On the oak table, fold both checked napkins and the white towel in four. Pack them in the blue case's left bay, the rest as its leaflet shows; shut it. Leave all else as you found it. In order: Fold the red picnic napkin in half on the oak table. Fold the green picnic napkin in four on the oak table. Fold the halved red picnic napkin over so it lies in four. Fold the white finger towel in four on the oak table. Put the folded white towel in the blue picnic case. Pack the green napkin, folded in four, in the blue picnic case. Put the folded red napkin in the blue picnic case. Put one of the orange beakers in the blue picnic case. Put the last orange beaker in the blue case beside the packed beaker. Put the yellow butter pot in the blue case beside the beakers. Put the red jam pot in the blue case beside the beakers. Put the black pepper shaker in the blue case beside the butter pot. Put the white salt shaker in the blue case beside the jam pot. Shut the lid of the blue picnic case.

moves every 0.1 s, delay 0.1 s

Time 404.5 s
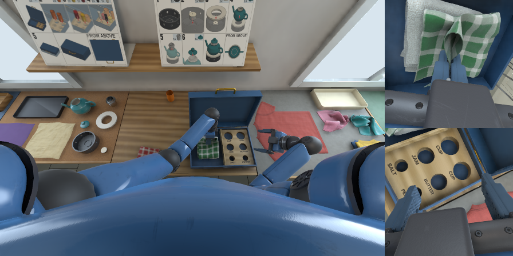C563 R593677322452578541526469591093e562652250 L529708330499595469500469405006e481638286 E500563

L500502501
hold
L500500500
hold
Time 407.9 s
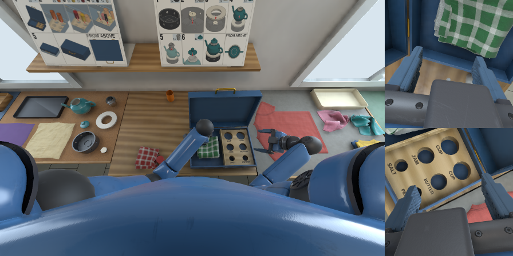C563 R593677322451577541526469591093e562652250 L511690330500598520509520402068e461651259 E500563

L456501498499491498497
L456502498499492499500
L457502498500492499500
L457502498500491499500
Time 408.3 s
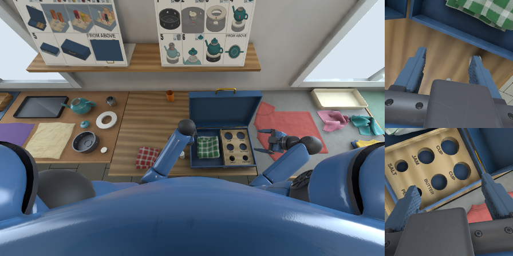C563 R593677322451577541526469591093e562652250 L494691329501598518520518404065e453652251 E500563

L457502498499491499495
L457503498499491499500
L457503497499491499500
L457504497498491500500
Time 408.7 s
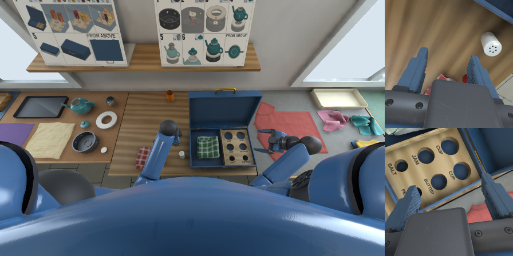C563 R593677322451577541526469591093e562652250 L473692328501599517535516408060e450652244 E500563

L457505498498491500495
L458507497498490500500
L458509497497490499500
L458511497497490499500
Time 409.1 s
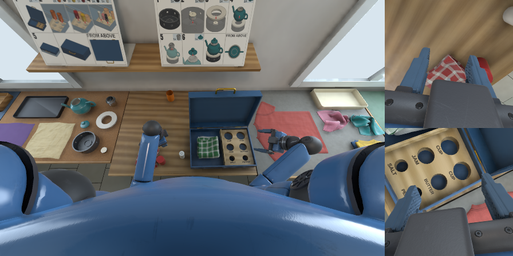C563 R593677322451577541526469591093e562652250 L454695327500599513549512413055e450652241 E500563

L458512497497490500496
L458513496497490500500
L458514497497491500500
L459516497497491500500
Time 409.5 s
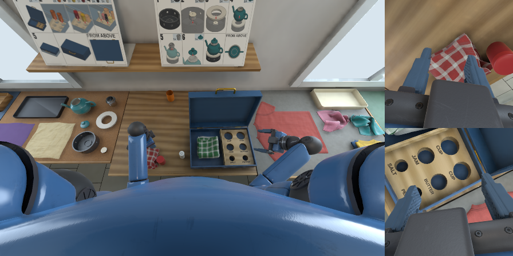C563 R593677322451577541526469591093e562652250 L438700325500600509560508420051e452652242 E500563

L460516496497490500497
L467514496498492500500
L477510498498494500500
L488505499
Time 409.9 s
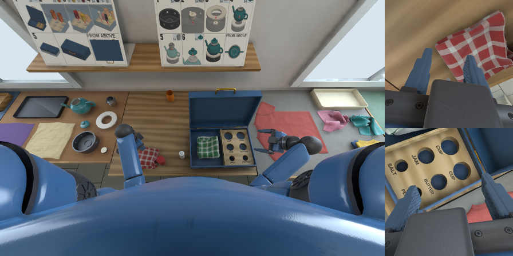C563 R593677322452578541526469591093e562652250 L422707324500600505570504429048e451652247 E500563

hold
hold
hold
L500504500499503500500
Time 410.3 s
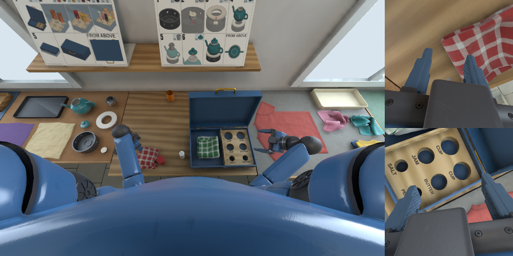C563 R593677322452578541526469591093e562652250 L421707324500600505571504429048e451652247 E500563

L500510501497505499500
L500516501495508498500
L501520500494510498500
L501522500496507499500
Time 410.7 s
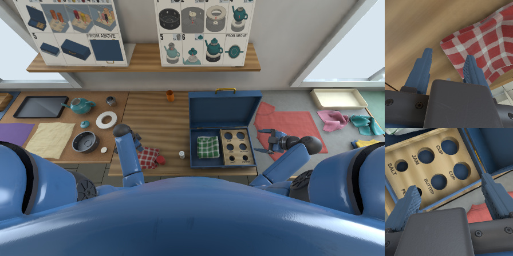C563 R593677322452578541526469591093e562652250 L421713324502600499564498423048e449652251 E500563

L500522500
L500517500
L500511500
L500506500
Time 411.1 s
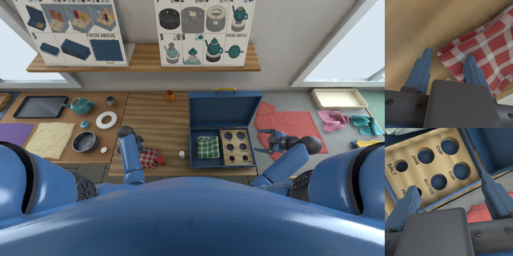C563 R593677322452578541526469591093e562652250 L421722324502600497560496420048e449652253 E500563

hold
hold
hold
L500500500
L500502500
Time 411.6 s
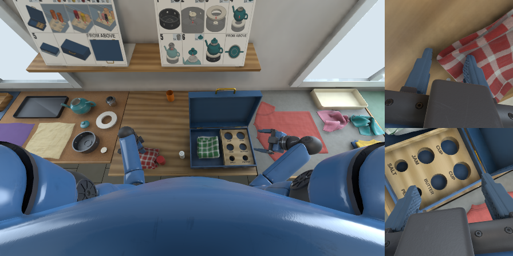C563 R593677322452578540526469591093e562652250 L421722324502600497561496421048e449652252 E500563

L500502500
L500502500
L500502500
hold
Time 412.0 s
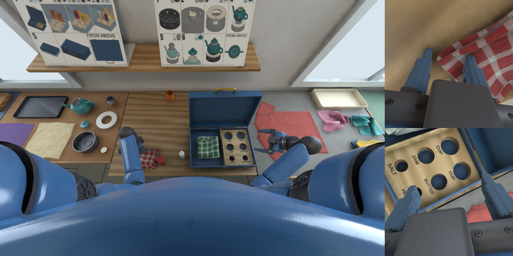C563 R593677322452578541526469591093e562652250 L421723324502600497561496421048e449652253 E500563

L500502500
L500503500
hold
hold
hold
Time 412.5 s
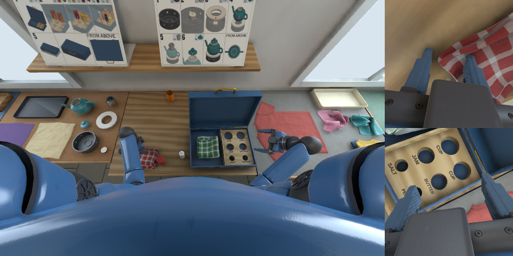C563 R593678322451577541526469591093e561652250 L421723324502600497561496421048e448652253 E500563

L500504499
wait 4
L500504499500500500495
L501503499
L501503498500500500491
L502503497
L502503497499500500491
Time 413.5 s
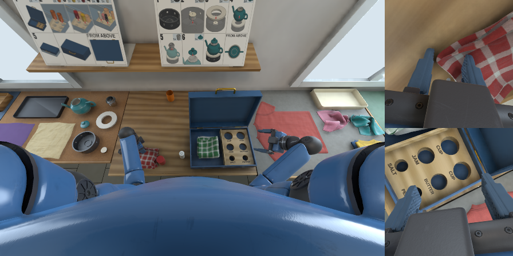C563 R593677322451577541526469591093e562652250 L421723324502600497560496420039e449652252 E500563

L502503498
L501504498500500500495
L501503498500500499500
L501503498500500499496
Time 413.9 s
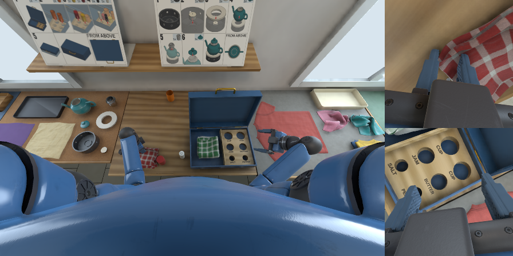C563 R593677322451577541526469591093e561652250 L422723323503600496560495420030e449652252 E500563

L501504497
L501504497499500500496
L502504497
L502504497499500500495
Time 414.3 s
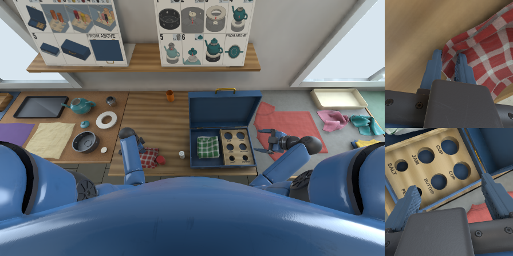C563 R593678322451577541526469591093e561652250 L422723322503600495560494420023e449652252 E500563

L502504497499500499500
L501504497499500499495
L502504496499500499500
L502504497498500499493
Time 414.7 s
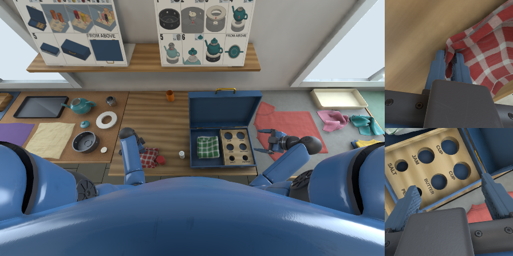C563 R593677322451577541526469591093e561652250 L423723322505600494560493420015e449652252 E500563

L502504496498500499493
L501504497498500499495
L501504497
hold
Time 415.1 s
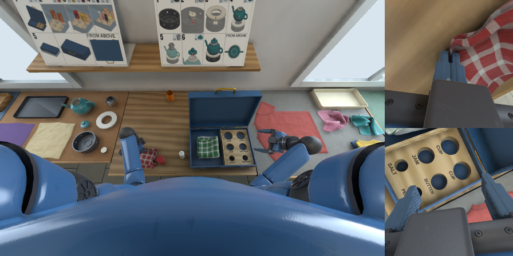C563 R593677322451577541526469591093e562652250 L423723321506600492560490421004e449652252 E500563

hold
L501501497500500500500
L501499497501500500490
L500494499502500501500
L500490499502499501500
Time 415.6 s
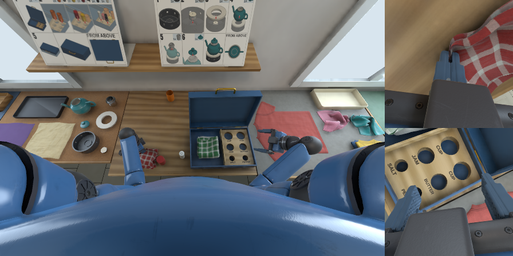C563 R593677322452578540526469591093e562652250 L424722320505600494560492420003e450652250 E500563

L500489499502499501500
L500489500502500502500
L500489500502500502500
L501489499
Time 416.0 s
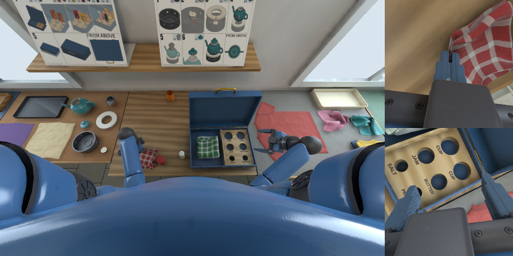C563 R593677322452578541526469591093e562652250 L424717320503600497561496421003e451652248 E500563

L501488498501500501500
L501488498
L501489498501500501500
L502490498501500501500
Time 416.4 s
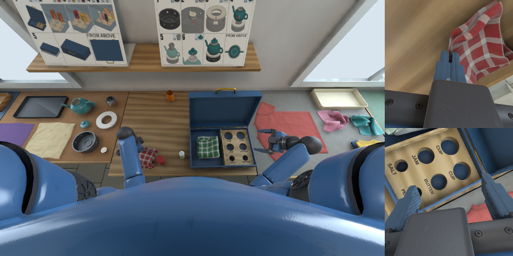C563 R593677322452578541526469591093e562652250 L424712319502600498561498421003e452652246 E500563

L502492498501500501500
L501494498
L501496499
hold
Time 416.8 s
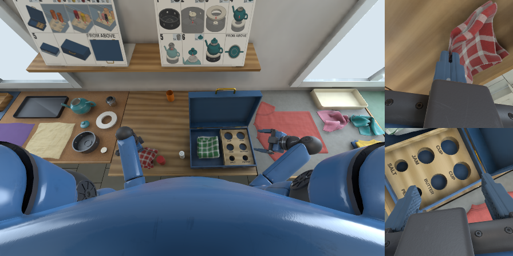C563 R593677322452578541526469591093e562652250 L425709319501600499561499421003e452652244 E500563

hold
hold
L499497502501500500500
L498493503502500500500
L497490504502500500500
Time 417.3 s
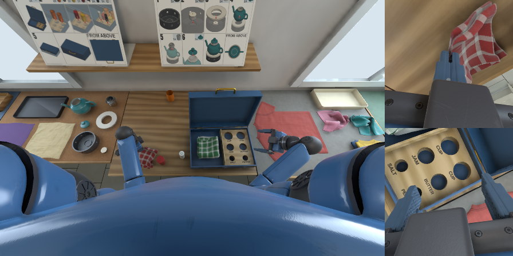C563 R593677322452578541526469591093e562652250 L424708319501600500561500421003e452652244 E500563

L497488506503501500500
L497486507503501501500
L498486507503500501500
L498488508503500500500
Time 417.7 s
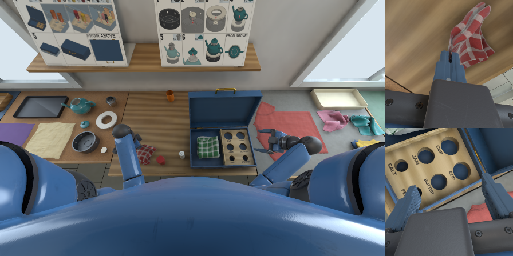C563 R593677322452578541526469591093e562652250 L423702323500600505560504420003e452652245 E500563

L499488508502500500500
L499488508502500500500
L500489509
L500489510501500500500
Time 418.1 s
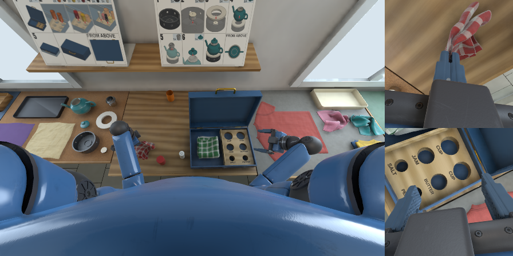C563 R593677322452578541526469591093e562652250 L423697326500600508560506420003e451652248 E500563

L500489511501500500500
L500490511501500500500
L500490511501500500500
L500490511
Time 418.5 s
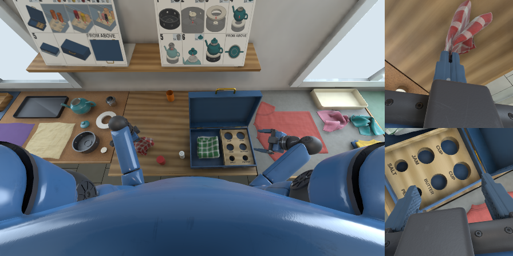C563 R593677322452578541526469591093e562652250 L423692331500600509560507420003e449652252 E500563

L500490512501500500500
L500491513
L500492513501500500500
L500493511
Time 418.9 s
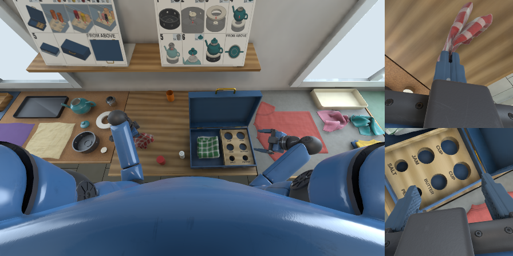C563 R593677322452578541526469591093e562652250 L423689336500599510560508421003e448652257 E500563

L501496507
L500498504
L500499501
hold
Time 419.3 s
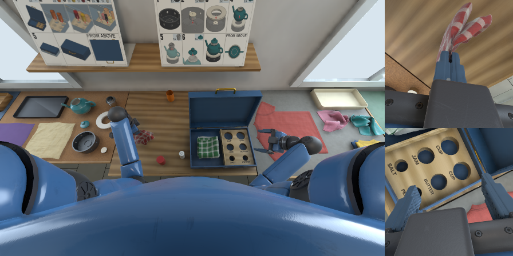C563 R593677322452578540526469591093e562652250 L423688338500599510560508421003e447651259 E500563

hold
hold
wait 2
L501494501502499500500
L503487503504499500500
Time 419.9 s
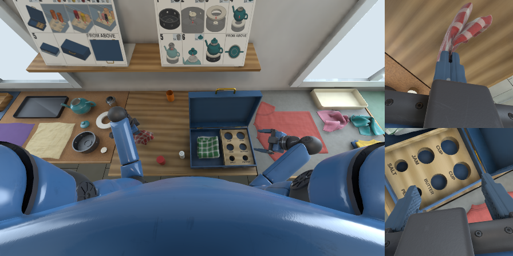C563 R593677322452578540526469591093e562652250 L423687339500599512561509421003e447651259 E500563

L507480506506499499500
L510476507507498499500
L511476506508497499500
L513478504508497499500
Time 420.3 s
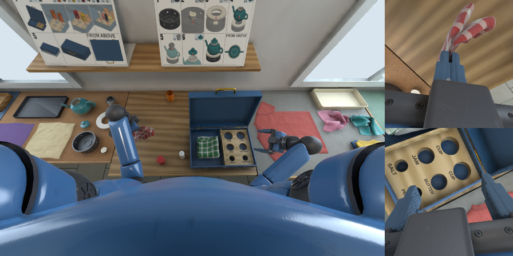C563 R593677322452578540526469591093e562652250 L428676341500597523564518425003e448652258 E500563

L516481502507498499500
L518483501506499498500
L521484500505499498500
L523485500504498498500
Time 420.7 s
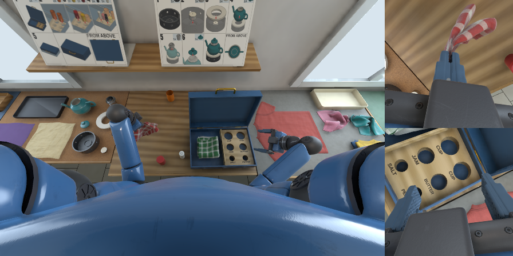C563 R593677322452578541526469591093e562652250 L436668342502595531566522428003e449652255 E500563

L525487500504498498500
L527488500504499497500
L527490500504499497500
L527491500504499498500
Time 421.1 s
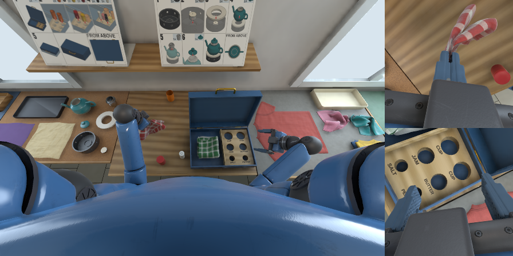C563 R593677322452578540526469591093e562652250 L448664342504593537568524431003e450652253 E500563

L527492499503499498500
L526493499502500497500
L526495499501500497500
L526495499501500498500
